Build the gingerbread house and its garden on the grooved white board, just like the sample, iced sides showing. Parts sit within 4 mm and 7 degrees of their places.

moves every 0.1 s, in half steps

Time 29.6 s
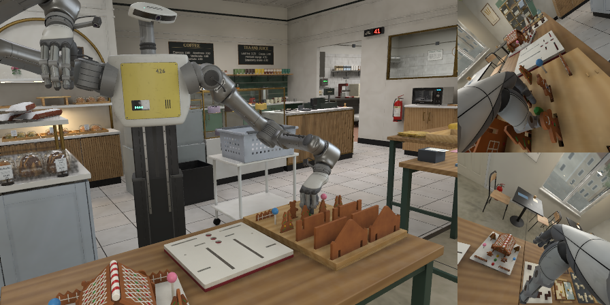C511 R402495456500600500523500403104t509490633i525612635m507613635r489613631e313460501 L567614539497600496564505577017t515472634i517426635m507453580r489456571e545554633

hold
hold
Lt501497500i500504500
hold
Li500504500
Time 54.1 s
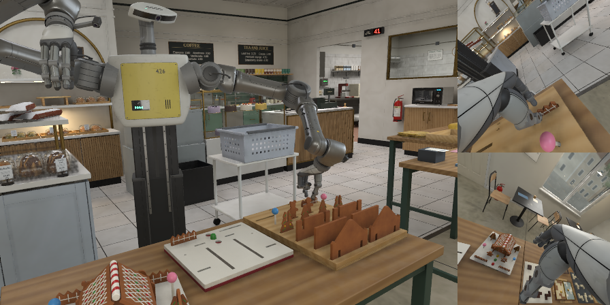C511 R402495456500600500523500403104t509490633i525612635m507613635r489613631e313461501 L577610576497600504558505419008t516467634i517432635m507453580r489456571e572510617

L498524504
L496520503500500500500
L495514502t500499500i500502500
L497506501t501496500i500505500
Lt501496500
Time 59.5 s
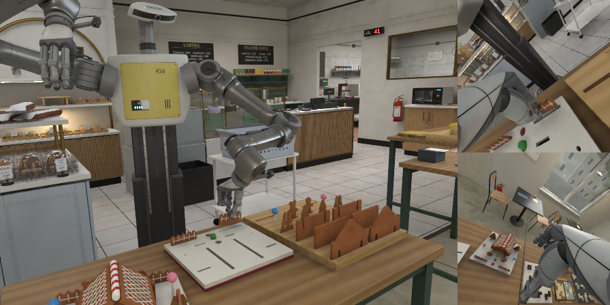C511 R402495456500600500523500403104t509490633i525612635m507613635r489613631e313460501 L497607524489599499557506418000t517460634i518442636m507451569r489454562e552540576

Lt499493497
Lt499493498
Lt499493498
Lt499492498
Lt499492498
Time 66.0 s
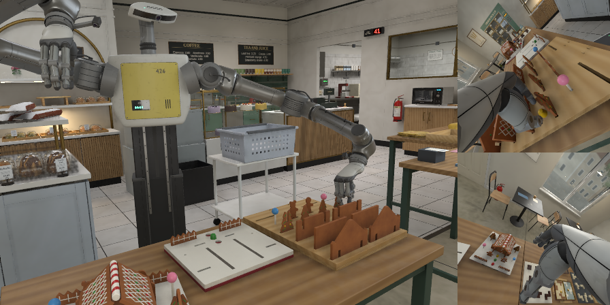C511 R402495456500600500523500403104t509490633i525612635m507613635r489613631e312460501 L603608547502599486581506558017t515473634i516427636m507453580r489457571e569519618

hold
hold
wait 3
L497496501
L496496500
hold
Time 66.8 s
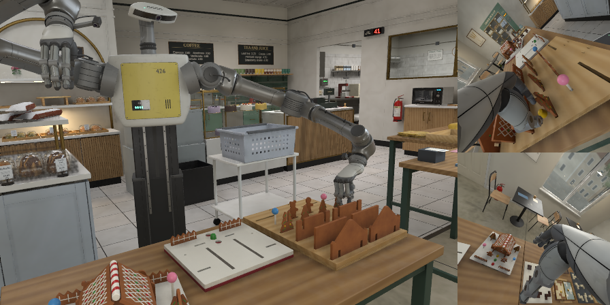C511 R402495456500600500523500403104t509490633i525612635m507613635r489613631e313460501 L603608547502599486582506557017t515473634i516427636m507453580r489457571e569519618

hold
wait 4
L498504499
L497512496503500499500
L497518496
L496520498
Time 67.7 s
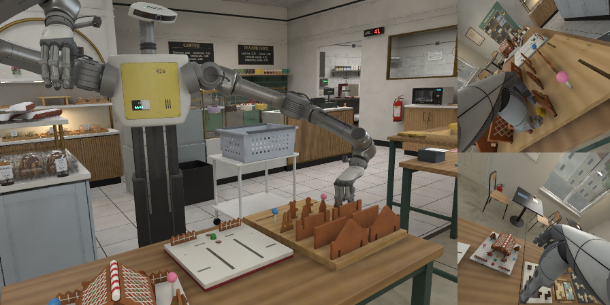C511 R402495456500600500523500403104t509490633i525612635m507613635r489613631e313460501 L603612546503599488582505558017t515473634i516427636m507453580r489457571e568521616

L497518501
L498510499t500498500i500503500
L497504501t501494500i501506500
Li501506500
Lt501495500i501506500
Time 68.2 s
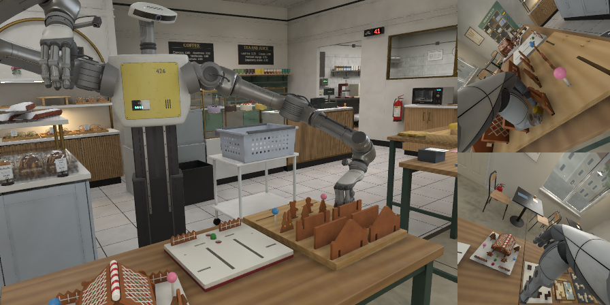C511 R402495456500600500523500403104t509490633i525612635m507613635r489613631e313460501 L603614546503599488582505558009t516467634i517432636m507453580r489457571e567524614

Lt501496500i500506500
Lt501496500i500506500
Lt500499500i500503499
Lt500495498i501506497m500500499r500500499
Lt500493498i501507497m500500496r500500497
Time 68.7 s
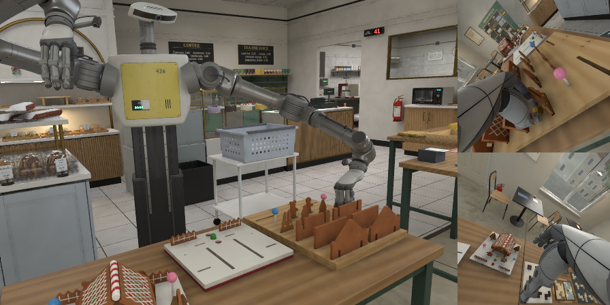C511 R402495456500600500523500403104t509490633i525612635m507613635r489613631e313460501 L603614546503599488582505558005t516466634i517437635m507453579r489456570e567523614

Lt501491498i501507498
Lt501492498m500500497r500500497
Lt500492498m500500497r500500497
Lt500493498i501507498m500500497r500500497
L497496501
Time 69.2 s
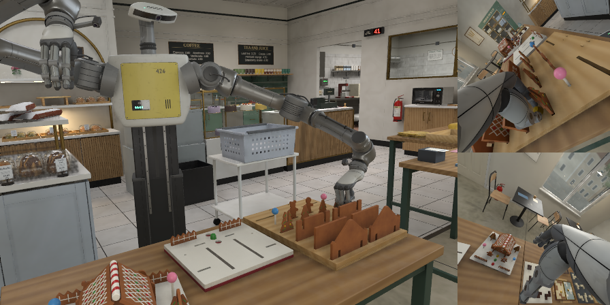C511 R402495456500600500523500403104t509490633i525612635m507613635r489613631e313460501 L603614546503599488582505558004t516465634i517437635m507453574r489456565e567523614

L497484501t500493498m500500497r500499497
L496470500e507478510
L487452499t500493498m500500497e513462519
L475436493t500493498m500499498r500499499
L447424482
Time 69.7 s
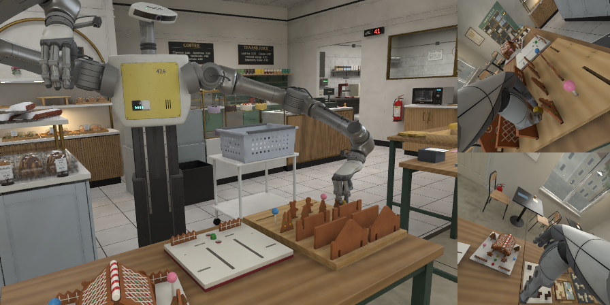C511 R403495456500600500523500403104t509490633i525612635m507613635r489613631e313461501 L600603544503599488582504558005t516465634i517437635m507452570r489455562e570516619

L420422469t500493498
L397434461t500493498e510436527
L385448457t500493498e508448511
L382462454t500493498e505466498
L381470453t500493498e504478491
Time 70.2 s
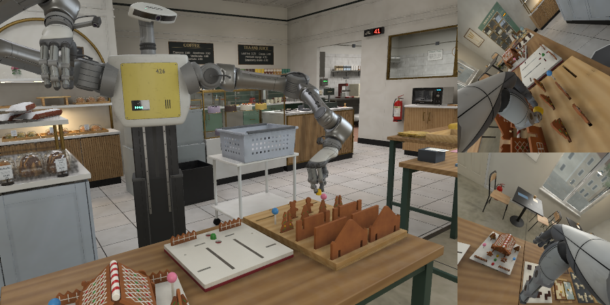C511 R402495456500600500523500403104t509490633i525612635m507613635r489613631e313461501 L572590533504599488582504558005t516465634i517437635m507451570r489455562e572500625

L379478452t500493498e503494484
L376482453497502501500t500493498e503504475
L377486451t500493498e502516468
L377492451t500493498
L377496451t500493498
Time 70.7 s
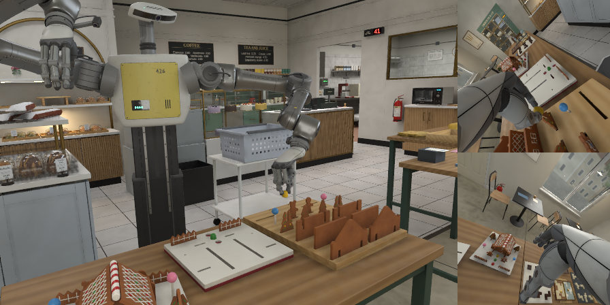C511 R402495456500600500523500403104t509490633i525612635m507613635r489613631e313460501 L540587520503599488582504557005t516465634i517437635m507451570r489455562e573501619

L377500451t500493498
L377506451t500493498
L376512453t500493498
L378518454t500493498
L382526456t500493498
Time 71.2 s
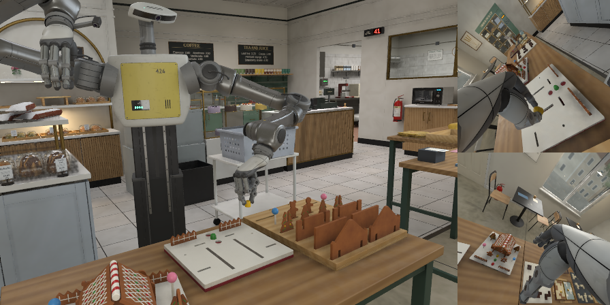C511 R402495456500600500523500403104t509490633i525612635m507613635r489613631e313460501 L508590507503599488582505557005t516465634i517437635m507451570r489455562e568523604

L388540456497500501500t500493498
L396554458t500493498
L421564472t500493498
L449566483t499493498
L477558493t499493498
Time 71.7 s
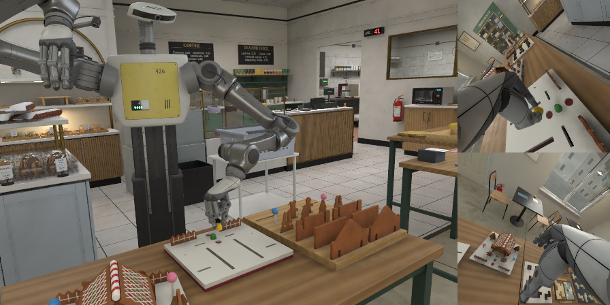C511 R402495456500600500523500403104t509490633i525612635m507613635r489613631e313460501 L487606498503599487582505557005t516465634i517437635m507451570r489455562e553545592

L494542499t499493498
L499524502t499493498
L501514503t499493498
Lt499493498
Lt499493498
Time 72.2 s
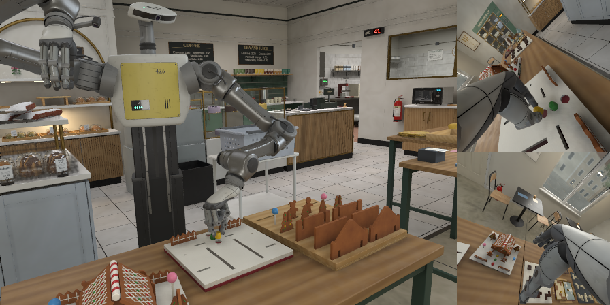C511 R402495456500600500523500403104t509490633i525612635m507613635r489613631e313460501 L486611498503599487582505557005t516465634i517437635m507451570r489455562e550549592

Lt499493498
Lt499493498
Lt499493498
Lt499493498
L501500503t499493498
Lt499493498
L501500503t499493498
Lt499493498
Lt499493498
Lt499493498
Lt499493498
Lt499493498
Lt499493498
Lt499493498
Lt499493498
Lt499493498
Lt499493498
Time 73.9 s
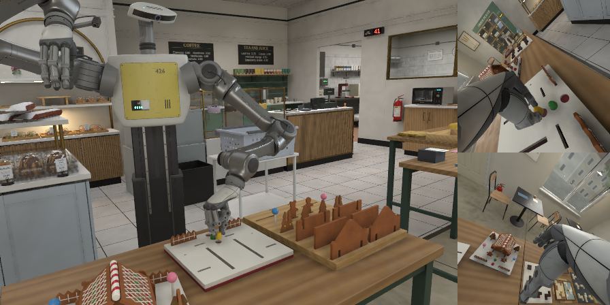C511 R402495456500600500523500403104t509490633i525612635m507613635r489613631e313460501 L487611498503599487582505557005t516465634i517437635m507451570r489455562e550549592

L499502502t499493498
L496510503501500498500t499493498
L496514503504500497500t499493498
L497510501t499492498
L499506502t499492498
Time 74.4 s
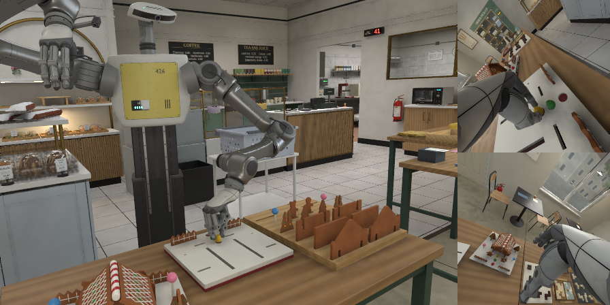C511 R402495456500600500523500403104t509490633i525612635m507613635r489613631e313460501 L486614498504599488582504557005t516465634i517437635m507451570r489455562e549550591

L499506502t499493498
L499504502t498493498
L499504502t498493498
L501504503t498493498
L501504503t498493498
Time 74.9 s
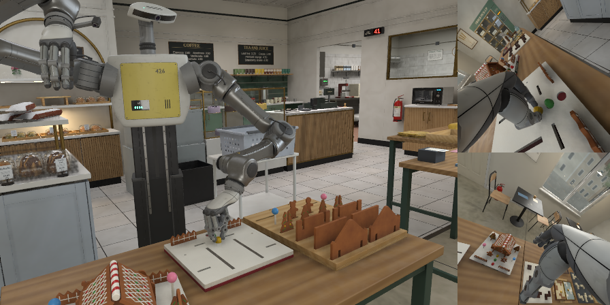C511 R402495456500600500523500403104t509490633i525612635m507613635r489613631e313460501 L487615498504599488582504557005t516465634i517437635m507451570r489455562e549550591

Lt498493498
Lt498493498
Lt498492498
Lt498492498
Lt498492498
Lt499496499i500503499
Lt500500499i500501500
Lt500501500i500499500
hold
Lt500501500i500499500
Lt500501500i500498500
Lt499505500i499494500m500500501
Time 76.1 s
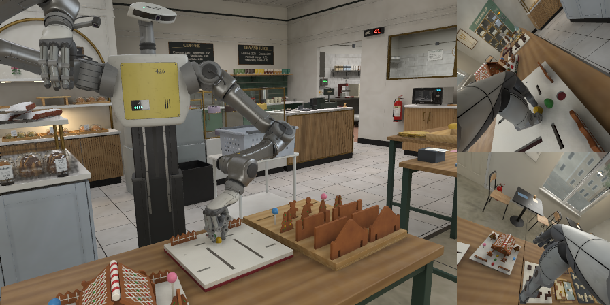C511 R402495456500600500523500403104t509490633i525612635m507613635r489613631e313460501 L487616498504599488582504557008t516467634i517435636m507451570r489455562e549550591

Lt499507500i499490500m500502504r500501504
Lt499505500i499493500m500501504r500501506
Lt500501500r500501506
Lm500500502r500501505
Lm500500502
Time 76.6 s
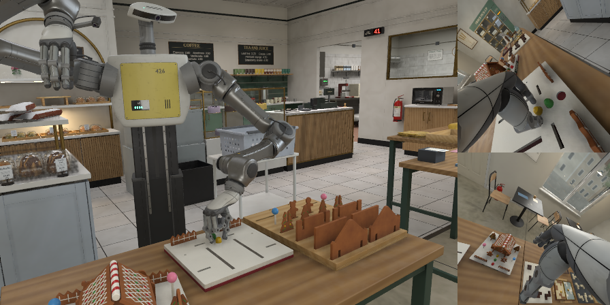C511 R402495456500600500523500403104t509490633i525612635m507613635r489613631e313460501 L487616498504599488582504557017t515473634i516426636m507453574r489456569e549550591

L498492504m500500502
L498482504m500500502r500500501
L501468507498502499500t500497500i500504500m500500505
L506450511t501495500i500506500
L524438524502512501500
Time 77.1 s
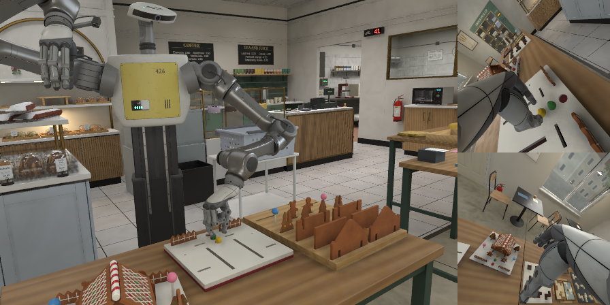C511 R402495456500600500523500403104t509490633i525612635m507613635r489613631e313460501 L487609499504599487583504556013t515470634i516429636m507453580r489457571e551548592

L554432541504530502500t500498499i500503499e569404504
L580436551504548502500t500494499i501507498m500500498r500500498e577374501
L594448555505562503500t500499500i500501500m499500500r500500501e565370493
L597456557507570503500t500499500i500502500m499500500r499500500e544394487
L595462556508572502500t500496499i501505499m500500497r500499498
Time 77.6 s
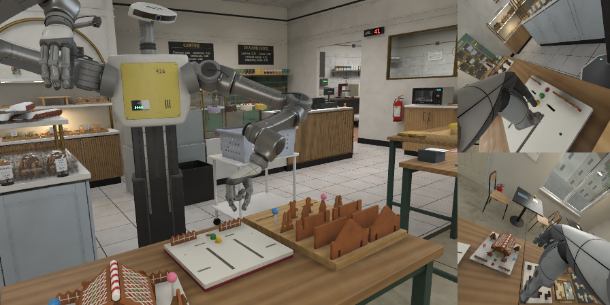C511 R402495456500600500523500403104t509490633i525612635m507613635r489613631e313460501 L507595512498599490599503515006t516466634i517434635m506453580r489457571e568519593

L594468555508574502500t500501501i500498501m500500501r500500501
L596472554508574502500i499496501m500500501r500500501
L597478557509574500500m500500502
L599484557510574498500t500501500
L599492557509572495500
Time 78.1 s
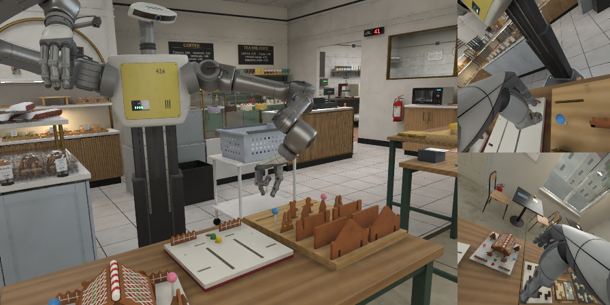C511 R402495456500600500523500403104t509490633i525612635m507613635r489613631e313460501 L532589527494600498587505451008t516466635i516432636m507453580r489456571e571509592

L601500558507570494500
L590514553506556496500e501492494
L572528545504536495500
L546536533504520497500
L523536517
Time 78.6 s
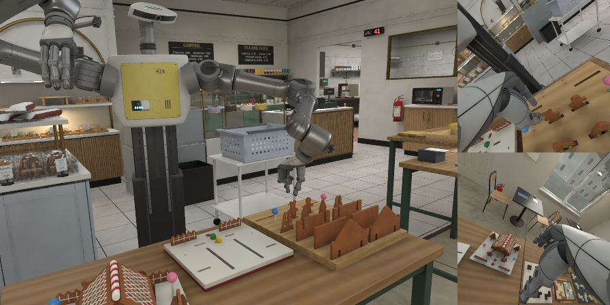C511 R402495456500600500523500403104t509490633i525612635m507613635r489613631e313461501 L553594540496600504559505419008t516467634i516432636m507453580r489456571e571508593

L506526507
L499516502
L496508503
hold
hold
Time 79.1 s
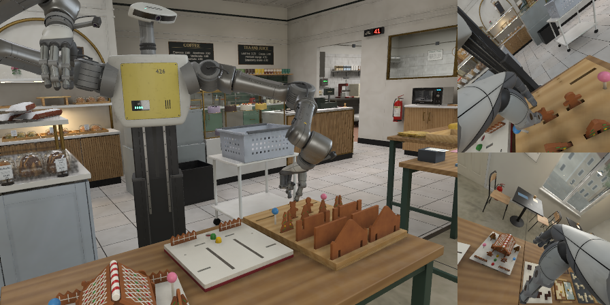C511 R402495456500600500523500403104t509490633i525612635m507613635r489613631e313461501 L554598540496600505558506419008t516467634i516432636m507453580r489456571e570511592

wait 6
L497498501
hold
L497498501
hold
hold
L497508501
L498520504
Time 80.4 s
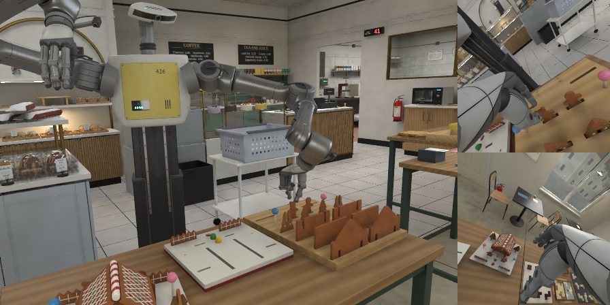C511 R402495456500600500523500403104t509490633i525612635m507613635r489613631e313461501 L554600540496600505558506419008t516467634i516432636m507453580r489456571e570511592

L498528504
L498528504
L496522503498500499500
L497514501t500498500i500502500
L497506501t501495500i501505500
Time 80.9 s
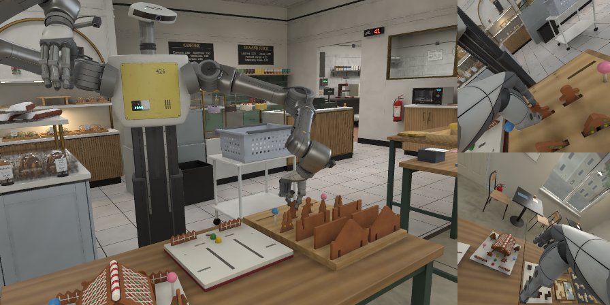C511 R402495456500600500523500403104t509490633i525612635m507613635r489613631e313461501 L554606541497600504558505419006t516466634i517433636m507453580r489456571e569515591

Li501506500
Lt501496500i501506500
Lt501496500i501506500
Lt501496500i501506500
Lt501496500
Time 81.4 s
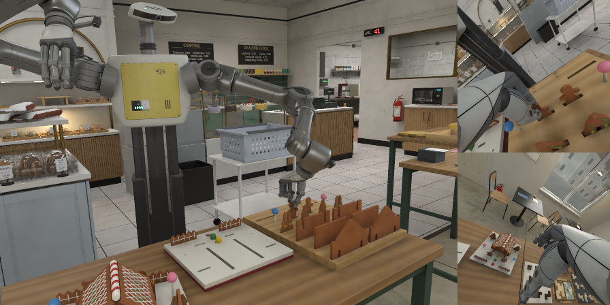C511 R402495456500600500523500403104t509490633i525612635m507613635r489613631e313461501 L554606541497600504558505419000t517460635i518441637m507453580r489456571e569516591

Lt500497499i500505498
Lt501493497i501508496m500500497r500500497
Lt501493497
Lt501491498i501509498m500500496r500500497
Lt501492498m500500497r500500497
